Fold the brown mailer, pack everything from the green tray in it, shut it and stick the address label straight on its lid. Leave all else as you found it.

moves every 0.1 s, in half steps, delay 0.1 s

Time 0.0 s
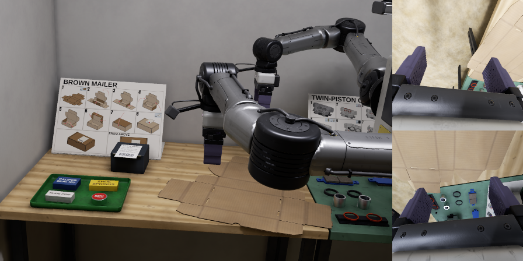C519 R560597596500600500501500600094e633539630 L516599486500600500501500600094e539563408

hold
R500498500 L500498500
R500492500e500492500 L500492500e500492500
R500482500e500482500 L500482500e500482500
R500472500e500472500 L500472500e500472500
R500466500e500464500 L500466500e500464500
R500458500e500458500 L500458500e500458500
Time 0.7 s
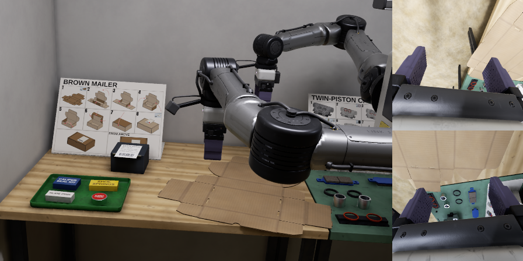C519 R560593596500600500501500600094e633536630 L516596486500600500501500600094e539560408

R500452500e500456500 L500450500e500454500
R500446500e502454499 L500446500e501452502
R500452500e502456499 L500454500e501456502
R500458500e500458500 L500460500e500460500
R500460500e498458501 L500460500e500460500
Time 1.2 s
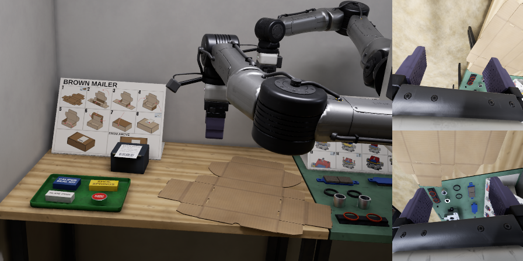C519 R560580596500600500501500600094e634524629 L516583486500600500501500600094e539548408

R500456500e500456500 L500454500e500454500
R500458500e500458500 L500458500e500456500
R500458500e500458500 L500458500e500458500
R500460500e500458500 L500460500e500460500
R500458500e500458500 L500458500e500458500
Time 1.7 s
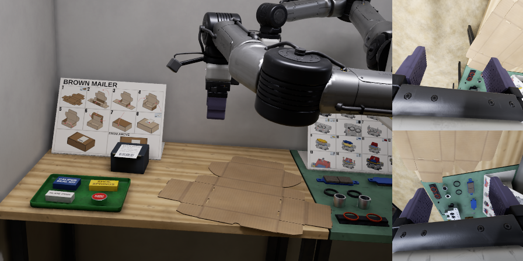C519 R560569596500600500501500600094e634513629 L516571486500600500501500600094e539536408

R500460500e500458500 L500460500e500458500
R500458500e500458500 L500458500e500458500
R500458500e500458500 L500458500e500458500
R500456500e500458500 L500458500e500458500
R500460500e498458501 L500460500e500460500
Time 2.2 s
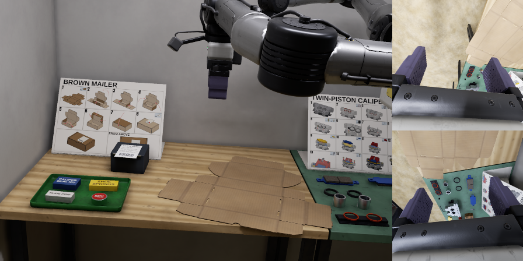C519 R560558596500600500501500600094e634501629 L516560486500600500501500600094e539525408

R500456500e500456500 L500456500e500456500
R500456500e500456500 L500454500e500456500
R500456500e500456500 L500456500e500456500
R500458500e500456500 L500458500e500456500
R500458500e500458500 L500458500e500456500
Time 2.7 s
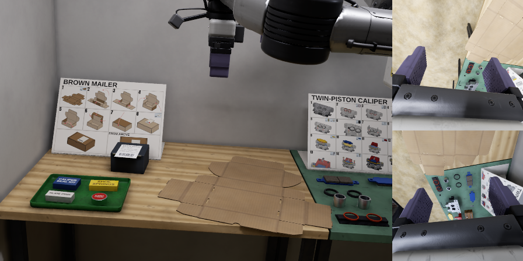C519 R560546596500600500501500600094e634489629 L516548486500600500501500600094e539513408

R500458500e500458500 L500458500e500458500
R500458500e500458500 L500458500e500458500
R500458500e500458500 L500458500e500458500
R500460500e500460500 L500460500e500460500
R500464500e498462501 L500464500e500462500
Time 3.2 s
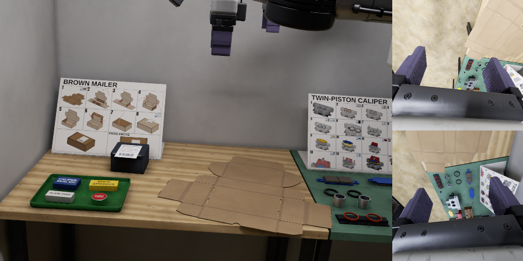C519 R560535596500600500501500600094e634478629 L516537486500600500501500600094e539502408

R500472500e496464502 L500472500e500466500
R500482500e498474501 L500482500e500476500
R500492500 L500492500
hold
R500496500
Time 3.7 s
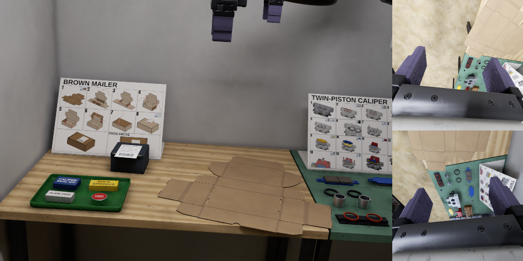C519 R560529596500600500501500600094e633471630 L516531486500600500501500600094e539495408

hold
L500498500
R500500500
R502534487 L509532495
R508586468499502498500 L524584485502502499500
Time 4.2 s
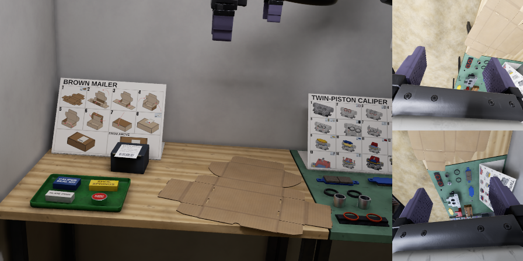C519 R560529596500600500501500600094e633471630 L516531486500600500501500600094e539495408

R511598462 L531598481
R508566473501502497500 L522566486
R501538486 L512540496501502502500
R501534488 L509534495
R504534486 L510536493
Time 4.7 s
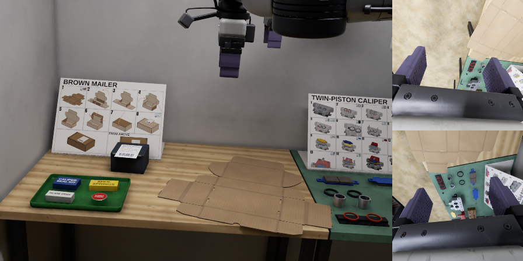C519 R561547589502600500503499600094e628483632 L521549483500600501503499600094e541505403

R504534486499500498500 L510534493502500499500
R504534491499502498500e500586504 L511534494e504516491
R504550482e503628501 L516548491e508522489
R506586465499502498500e495650487 L524584485502502499500e511540483
R508618452 L533616477
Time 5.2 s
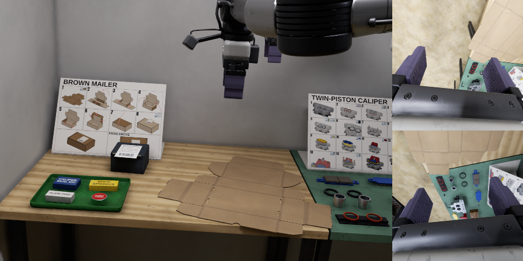C519 R562559585503600500504500600094e627504633 L525561481500600502503498600094e542511400

R512630450500502496500 L539628476503504501500
R512628450 L539628479
R511628449501504497500 L539628476503502501500
R514624442500504496500 L543624474502502499500e531564481
R516618432500502496500 L552620470502504499500e533558477
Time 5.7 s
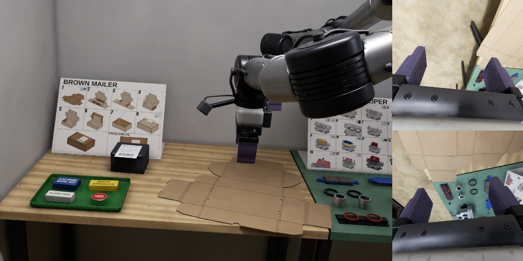C519 R565594571506600500506500600094e626538624 L535596474500600504506496600094e548530395

R518608420501502497500 L560612463503504501500e538556473
R520596407501504497500 L572604456
R522582395498504496500 L582590451503502501500
R524566385498504496500 L592576443504504500500
R527552374500504496500 L603560437e554530441
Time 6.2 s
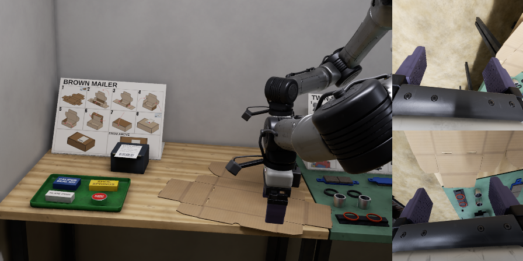C519 R570620547510599499509500600094e625564606 L554623463500600506509494599094e559545387

R529536368 L610544434502502499500e557522437
R528524367500502496500 L611530433502504499500e562516434
R528516367 L613522432e566510432
R524512385499502498500 L597514440502502499500e558506443
R514504438499502498500 L554506466
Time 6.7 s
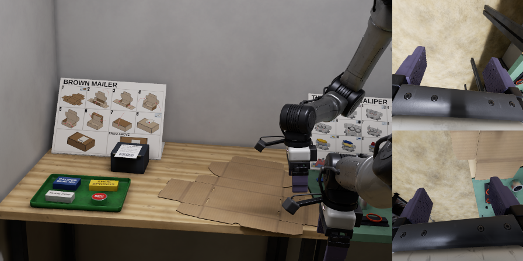C519 R578628511513599499511500599094e621582580 L583633445501600508511492599094e576551370

R504500486
hold
L498500501500500500500
hold
hold
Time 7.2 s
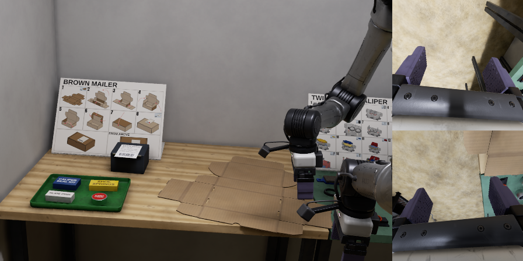C519 R579629507514599498512500599094e621585573 L587634443501600509512491599094e580551366

R498500501
hold
B501500498
B503500493
L498500501 B505500486
B507500479
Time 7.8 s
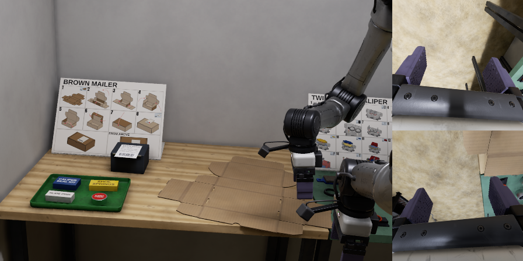C519 R579629507514599498513500599094e621585574 L586634443501600509513491599094e578551366

B509500473
B512501467
B515501461
B518501455
B520502449
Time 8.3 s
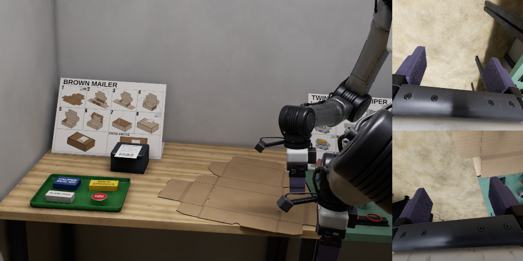C519 R576629514514599497523500597094e626585575 L577634449502600508523491597094e561551374

B522504444
B525505440
B527506436
B530508432
B532511428
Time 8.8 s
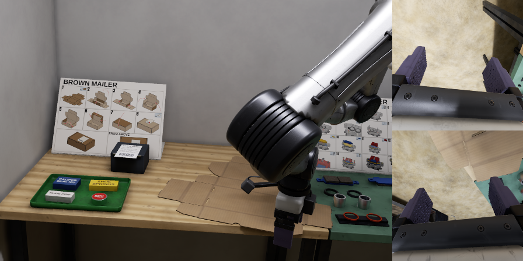C519 R572629527513599494543500590094e633585576 L559634463504600508543491590094e527551393

B533514424
B534516421
B536519419
B536522417
B535525415
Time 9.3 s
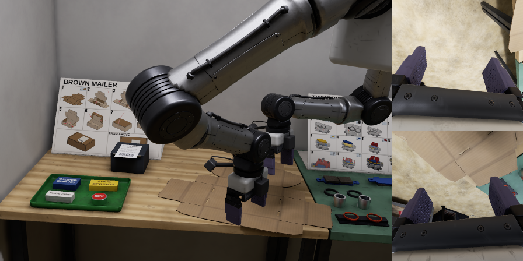C519 R567629540511599491567500574094e640585570 L537634483506600506567491574094e486551424

B534528414
B533530414
B531532414
B528534415
B525535416
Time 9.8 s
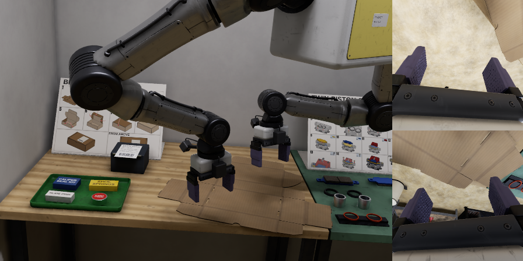C519 R563629549507599488587500549094e642585554 L517634505508600504587491549094e450551465

B522535417
B520535419
B517534421
B513534424
B510532427
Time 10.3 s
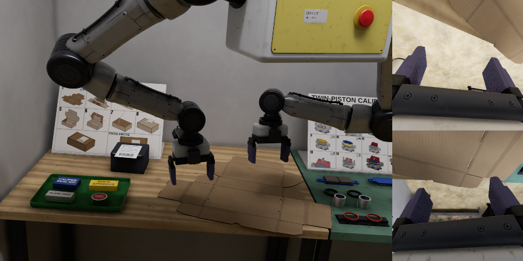C519 R563629552503599486598500520094e639585533 L504634524509600502598491520094e429551506

B508530431
B506527435
B504525440
B503523445
B502520450
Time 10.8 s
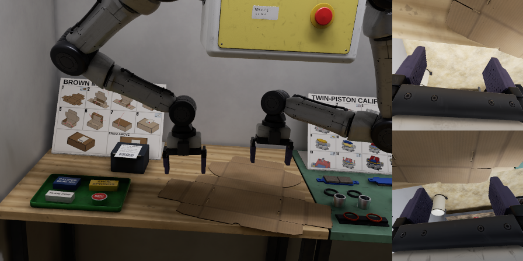C519 R564629548499599486600500495094e633585511 L500634536509600499599491495094e423551537

B500517455
B499514461
R501500497 B500512467
B500510473
B499508479
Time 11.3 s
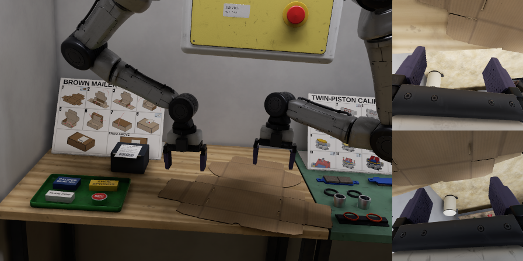C519 R565629544497599486598500479094e628585496 L501634542508600498597491479094e425551556

B499505485
B500502492
hold
hold
hold
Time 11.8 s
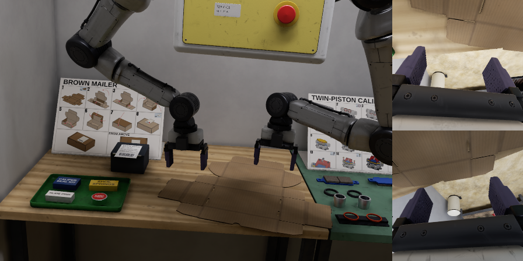C519 R566629543497599486597500474094e626585492 L501634544508600498596491474094e426551561

hold
hold
R493540508500500500486 L496540500500500500460
R485582515 L492580502500500500460
R482600517 L491596500500500500460e525538484
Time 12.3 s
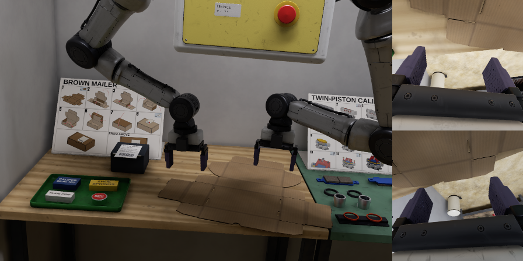C519 R565632543496599486597500474094e625585492 L501637544508600498596491475094e426552560

R481596519 L492594502e528536485
R483596523 L492594502e530538484
R484594520 L491588500500500500460e531536481
R489578513 L494554501500500500460e520522487
R493558508 L498518501500500500460e507508496
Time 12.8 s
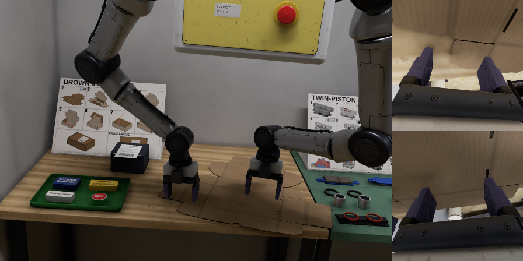C519 R560658548497599486597500474080e614588497 L499662544508600497596491475070e434563556

R496544505 Le500502500
R499532503
R502504499 L500500500
hold
hold
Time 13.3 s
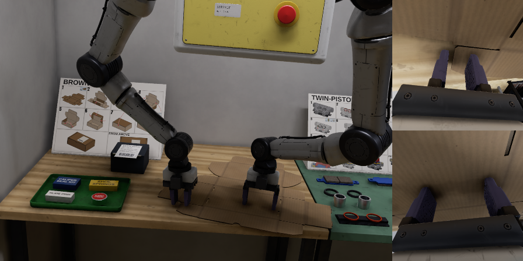C519 R560666549497599486597500474080e610589498 L498665544508600497596491475030e435564555

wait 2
R498504501
R498510501
R498514501
R496518502
L498500501
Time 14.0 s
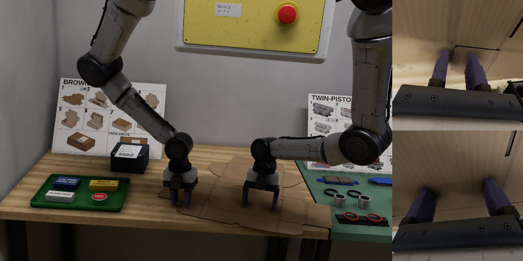C519 R560666549497599487597500474080e610589498 L499665544508600497596491475030e435564555

R496518502498498501500
hold
hold
L497512499
L500522496
L514516492
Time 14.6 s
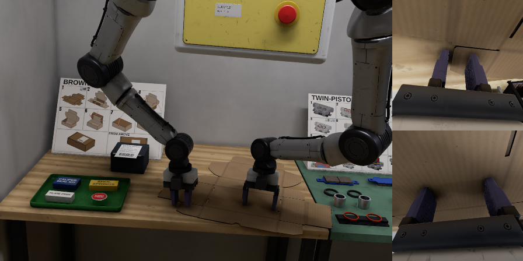C519 R560666549497599486597500474080e610589499 L499666544508600497596491475030e435564555

L524504494
L526498493
L518486495
L519464494
L526448493500500496500e492484514
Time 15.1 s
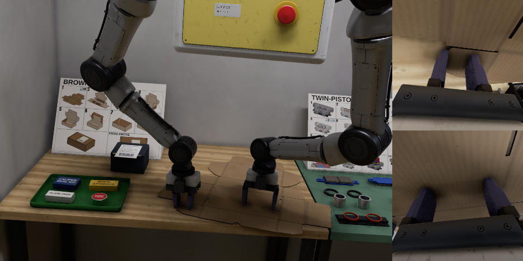C519 R559666550497599487597500475080e610589499 L501666543506600498597493475031e438566554

R498518496498500501500 L540440490e501486518
L554438487e512492518
L575450482498502492500e527504513
L586468478497502486500e541516508
L592496477495502478500e544526497
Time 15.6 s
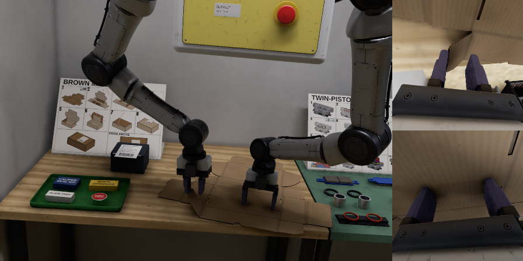C519 R559666550497599487597500475079e610589499 L510651540507600498597492475031e439563558

L586522478493500474500e542532486
L566546483493500474500e534532479
L544558485494500476500e526530477
L531544490496500480500e519520481
L516534496495500487500e512512484
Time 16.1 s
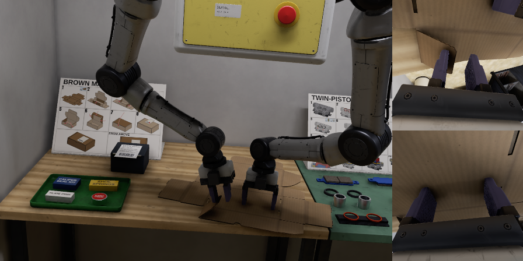C519 R559666550497599487597500475079e610589499 L530657535527596493593472476030e449571555

R500518496 L506520499e507508492
L501510497e503504496
hold
L499502498
L499504498
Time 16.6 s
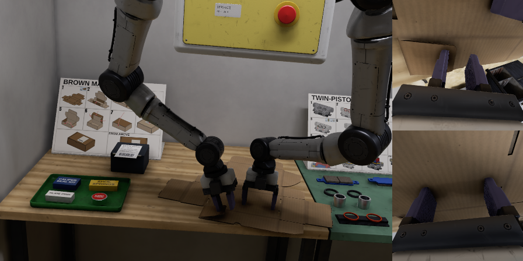C519 R559666550497599487597500475079e609589499 L533661534533594491591466477030e451573553

L496498500501500502500
L484468504505500513500
L468440508506500524500
L457436512507500526500e478470530
L448446513505500522500e474468528
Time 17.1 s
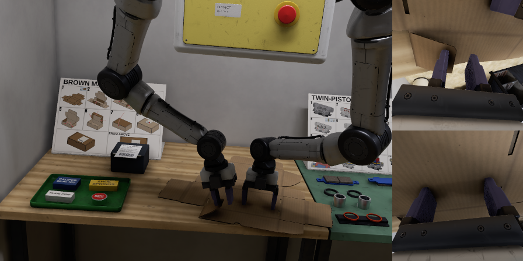C519 R559666550497599487597500475079e609589499 L530655535525597494594474476030e449571555

L446454513503500519500e471470522
L449458512502500517500e473472517
L468474508502500512500
hold
L499500498
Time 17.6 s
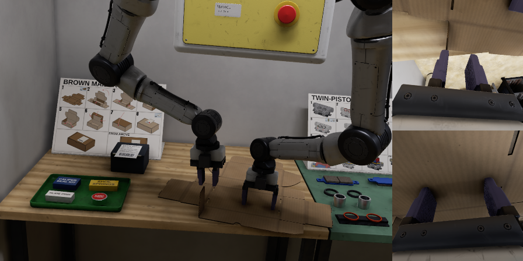C519 R559666550497599487597500475079e609589499 L518644538509600497596491475030e442563560

hold
hold
hold
L493502542
L489504585
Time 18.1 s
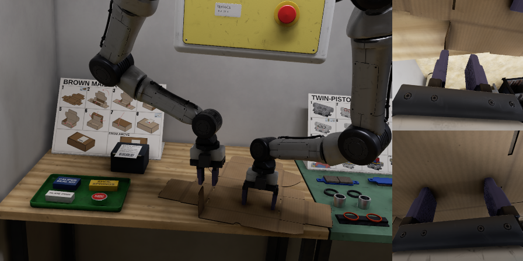C519 R559666550497599487597500475079e609589499 L518644538508600497597491475030e442563560

L488512607e500466534
L491522601e508472532
L489530597e513482525
L487538594e517490518
L486542592e524496514
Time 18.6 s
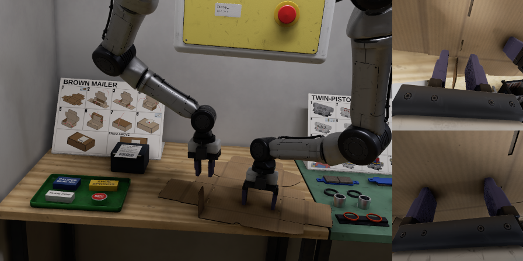C519 R559666550497599487597500475079e609589499 L516648563508600497597491475030e443557567

L487542594e530498513
L486542592e536502512
L486544587e541508508
L490542569e540514503
L495540546e538518495
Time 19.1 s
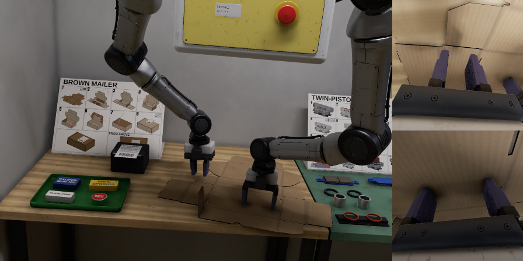C519 R559666550497599487597500475079e609589499 L512660588508600497597491475030e452557571

L497536520e531520490
L500530504e526518488
L514518497e524512494
L524506494
L526498493501500497500
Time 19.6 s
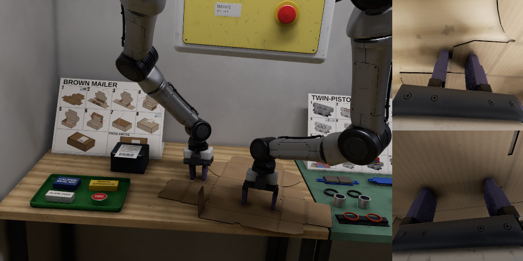C519 R559666550497599487597500475079e610588499 L512667594507600498597492476031e460561569

L519486492
L519466492
L527450490
L542440486
L558440480e503474521
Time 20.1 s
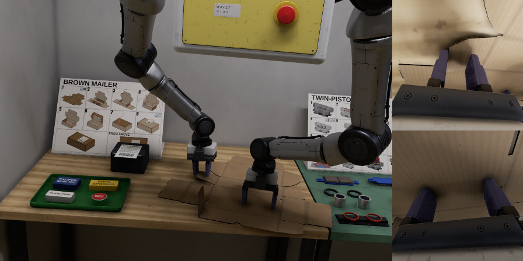C519 R559666550497599487597500475079e610589499 L515661594507600498597493476031e458558571

L563450482498500496500e517482518
L569466481498500492500e528496510
L579490478495500482500e534512495
L577512479494500476500e537524484
L564534484493500474500
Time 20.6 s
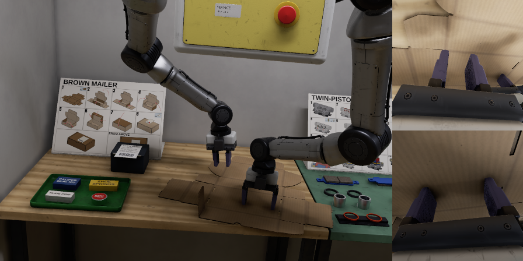C519 R559666550497599487597500475079e609589499 L534651589515599496596485476030e463556574

L550544487494500476500
L529544491498500483500
L513536495499500489500
L504522498499500494500
hold
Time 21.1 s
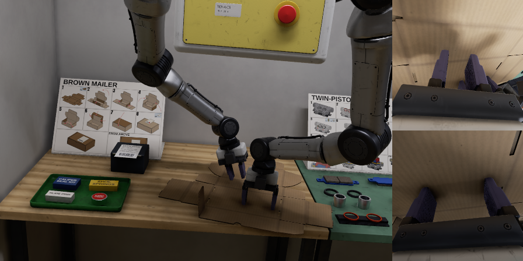C519 R559666550497599487597500475079e609589499 L546660585532594492591467477030e472564567

L500502500
L498504501
hold
L496498500499500503500
L483468502503500514500
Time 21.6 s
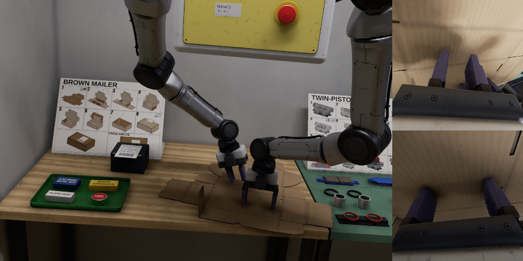C519 R559666550497599487597500475079e609589499 L546662585533594492591466477030e473565566

L468440508506500524500
L455436513507500526500e464450542
L449448512505500522500e464456535
L445454512503500519500e464460526
L449456512502500517500
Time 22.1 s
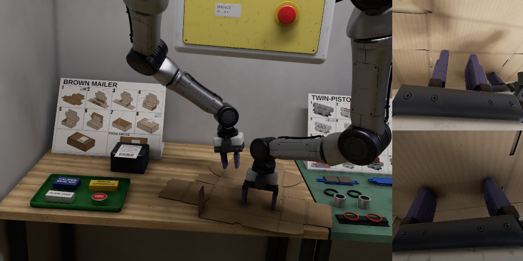C519 R559666550497599487597500475079e609589499 L538650588517599496595483476030e465556575

L467474506502500512500
hold
L499500498
hold
L494504501
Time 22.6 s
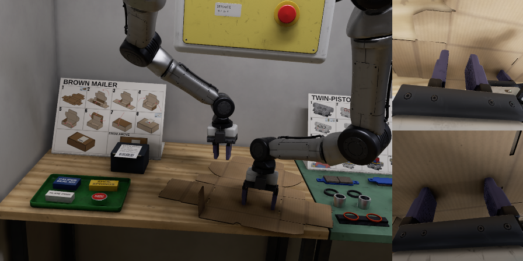C519 R559666550497599487597500475079e609589499 L531644589508600498597492476030e461551577

L464530508
L432556517
L415568519
L421566518
L445556512500502500500e491518484
